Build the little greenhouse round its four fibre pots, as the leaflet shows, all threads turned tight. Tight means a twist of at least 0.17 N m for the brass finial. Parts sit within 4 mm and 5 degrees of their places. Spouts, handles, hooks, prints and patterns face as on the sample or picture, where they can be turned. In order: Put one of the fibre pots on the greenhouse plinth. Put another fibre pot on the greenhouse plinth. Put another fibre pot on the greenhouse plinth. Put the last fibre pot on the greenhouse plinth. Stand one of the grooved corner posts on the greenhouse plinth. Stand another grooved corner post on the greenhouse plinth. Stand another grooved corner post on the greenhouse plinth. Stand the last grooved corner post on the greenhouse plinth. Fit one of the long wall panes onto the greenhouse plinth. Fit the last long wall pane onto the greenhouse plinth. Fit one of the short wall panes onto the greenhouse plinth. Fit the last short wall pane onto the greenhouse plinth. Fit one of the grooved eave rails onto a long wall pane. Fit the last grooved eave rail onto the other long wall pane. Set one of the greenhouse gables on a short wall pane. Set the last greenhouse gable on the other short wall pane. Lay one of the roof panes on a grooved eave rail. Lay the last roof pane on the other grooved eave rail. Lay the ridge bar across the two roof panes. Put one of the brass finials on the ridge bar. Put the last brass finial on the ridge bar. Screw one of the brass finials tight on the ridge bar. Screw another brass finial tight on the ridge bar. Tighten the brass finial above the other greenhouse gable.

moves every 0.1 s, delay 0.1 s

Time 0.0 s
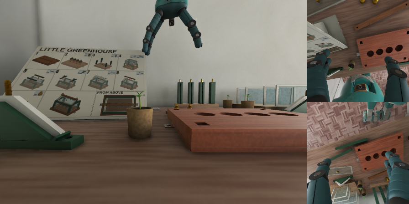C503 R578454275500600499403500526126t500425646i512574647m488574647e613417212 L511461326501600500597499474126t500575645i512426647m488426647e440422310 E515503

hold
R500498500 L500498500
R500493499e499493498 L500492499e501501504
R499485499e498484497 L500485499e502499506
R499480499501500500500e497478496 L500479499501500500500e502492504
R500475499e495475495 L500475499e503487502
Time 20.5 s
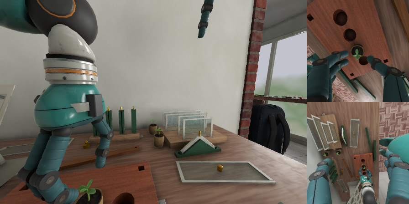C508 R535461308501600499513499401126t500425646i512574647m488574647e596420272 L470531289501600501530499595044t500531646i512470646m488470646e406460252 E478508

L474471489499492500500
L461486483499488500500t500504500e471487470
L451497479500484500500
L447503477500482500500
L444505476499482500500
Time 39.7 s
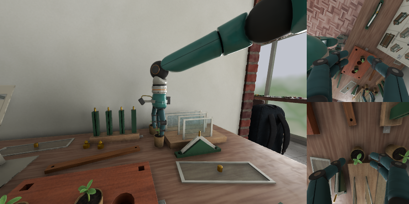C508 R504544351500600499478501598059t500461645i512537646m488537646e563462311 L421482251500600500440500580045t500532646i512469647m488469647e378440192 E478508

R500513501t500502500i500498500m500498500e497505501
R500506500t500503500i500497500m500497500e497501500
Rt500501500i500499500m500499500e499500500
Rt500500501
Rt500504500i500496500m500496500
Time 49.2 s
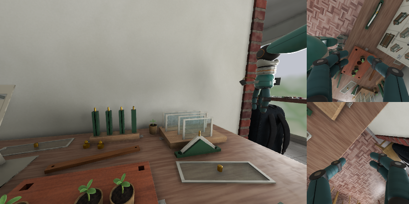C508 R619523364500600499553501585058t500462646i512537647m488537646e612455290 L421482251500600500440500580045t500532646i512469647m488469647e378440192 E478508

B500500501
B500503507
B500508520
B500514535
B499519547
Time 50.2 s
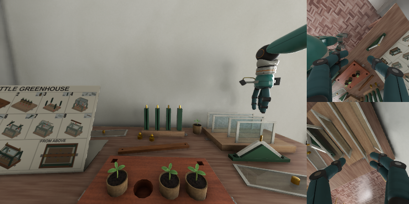C508 R619523364501600499553501585058t500462646i512537647m488537646e612455290 L421482251500600500440500580045t500532646i512469647m488469647e378440192 E478508

B499526567
B499523559
B499520550
B499515539
B500509525
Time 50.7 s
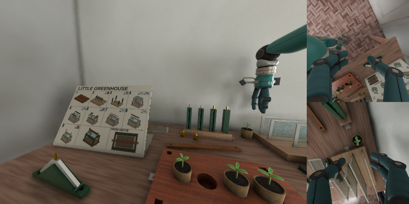C508 R619522364501600499553501585058t500462646i512537647m488537646e613455290 L421482251501600500440500580045t500532646i512469647m488469647e379440192 E478508

B500504511
hold
hold
hold
hold
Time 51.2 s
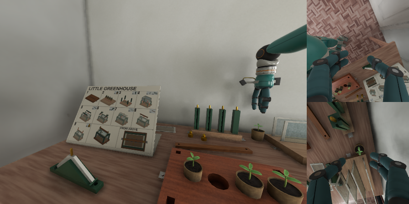C508 R619523364501600499553501585058t500462646i512537647m488537646e612455290 L421482251500600500440500580045t500532646i512469647m488469647e378440192 E478508

hold
hold
hold
R503513501
R505527501500501500500
R504531501
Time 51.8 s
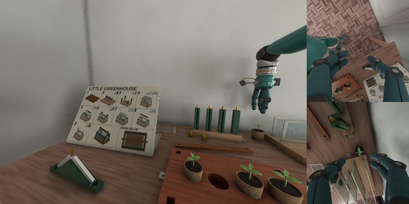C508 R619525364500600499553501585058t500462646i512537647m488537646e612456291 L421482251500600500440500580045t500532646i512469647m488469647e378440192 E478508

R503525501
R502515501
hold
hold
hold
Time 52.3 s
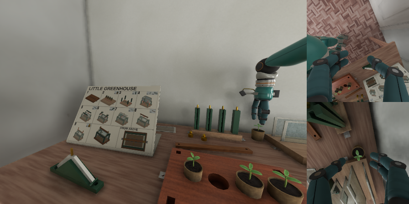C508 R621536364500600499554501584058t500462646i512537647m488537646e612461292 L421482251500600500440500580045t500532646i512469647m488469647e378440192 E478508

R500504500
R501510500500501501500
R501517500
R501521500
R500523500
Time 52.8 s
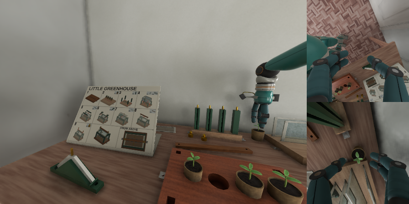C508 R621541364499600499555501584058t500462646i512537647m488537646e612463293 L421482251500600500440500580045t500532646i512469647m488469647e378440192 E478508

R500522501t500501500i500499500m500499500
R500517501t500505500i500497500m500497500
R500511500t500501500i500499500m500499500
R500505500t500504500i500497500m500497500
Rt500499500i500499500m500501500
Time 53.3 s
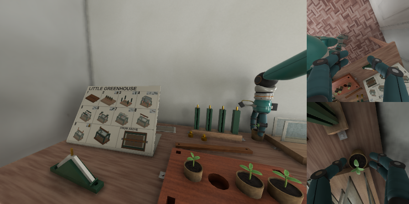C508 R621550364499600499555501584054t500464646i512535647m488535646e611468295 L421482251500600500440500580045t500532646i512469647m488469647e378440192 E478508

R500500500i500500499m500501500
Rt500505500i500496500m500496500
Rt500512500i500488500m500488500
Rt500512500
Rt500506500i500489500m500488500
Rt500502499i500499500m500499500
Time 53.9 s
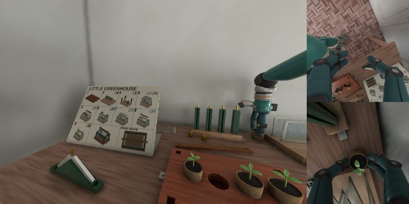C508 R621550364499600499555501584037t500473646i512527647m488527647e611468295 L421482251500600500440500580045t500532646i512469647m488469647e378440192 E478508

Rt500506498i500498499m500498499
Rt500509498
Rt500508498i500496499m500496499
Ri500495499m500495499
hold
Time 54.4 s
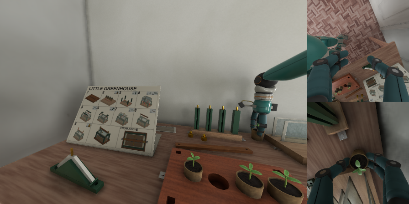C508 R621550364499600499555501584036t500474646i512527647m488527647e611468295 L421482251500600500440500580045t500532646i512469647m488469647e378440192 E478508

hold
R499494499
R497487498e502488497
R491477493
R482470487500502500500
R470470478500503500500
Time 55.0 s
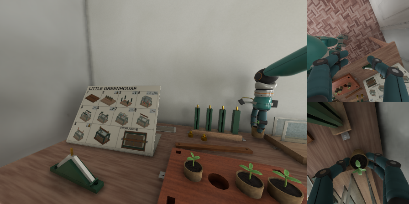C508 R618543362499600499555501583036t500474646i512527647m488527647e614460290 L421481251500600500440500580045t500532646i512469647m488469647e378440192 E478508

R459474471499503500500
R452480466499504501500
R449486464499505501500
R448488464500505501500
R447488464500504501500e505492489
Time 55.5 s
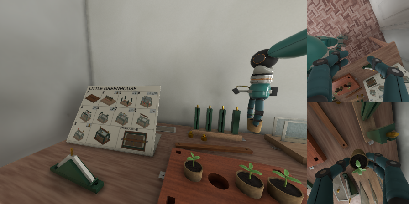C508 R597532347500600499561501580036t500474646i512527647m488527647e622452280 L421482251500600500440500580045t500532646i512469647m488469647e378440192 E478508

R447488463499504500500e501492494
R447488463499505500500e497494499
R447490463498505500500e494495504
R448488464499504501500e490493507
R448486464500504501500
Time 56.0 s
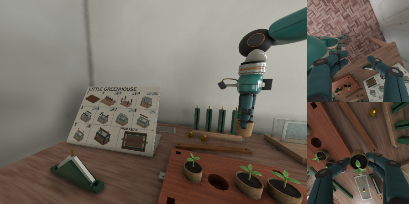C508 R566524325500600499568500574036t500474646i512527647m488527647e621448278 L421482251500600500440500580045t500532646i512469647m488469647e378440192 E478508

R448487464499505501500
R450490465499505501500
R454494468499504501500
R464504476499503500500
R476516484500502500500e479496516
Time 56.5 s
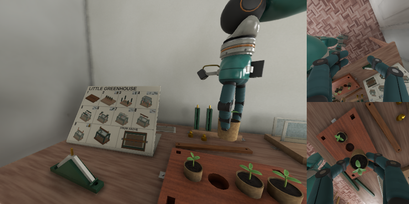C508 R542519307499600499573501569036t500474646i512527647m488527647e612444286 L421482251500600500440500580045t500532646i512469647m488469647e378440192 E478508

R488528492
R496534497
R500535500
R501533501
R500524501
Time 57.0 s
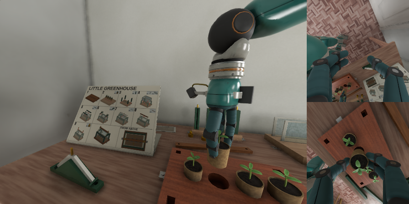C508 R535534302500600499574501567036t500474646i512527647m488527647e604446294 L421481251500600500440500580045t500532646i512469647m488469647e378440192 E478508

R500515500
hold
R500502500
hold
R500500500
